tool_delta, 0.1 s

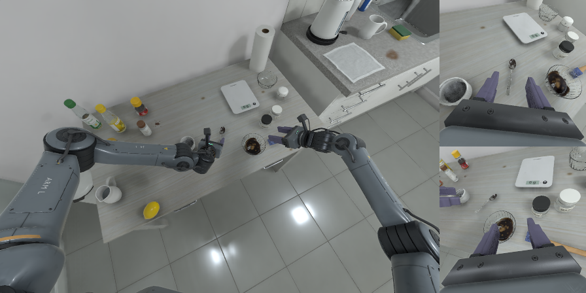R 258 699 376, -58 64 51, 71 10 69, 60. L -19 721 358, 21 64 74, 96 0 -27, 57. Base. Camera 843, 0 91 41, 100 0 0

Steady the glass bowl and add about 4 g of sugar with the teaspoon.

R501500495500500500500 L503500494500500500502 B500500500
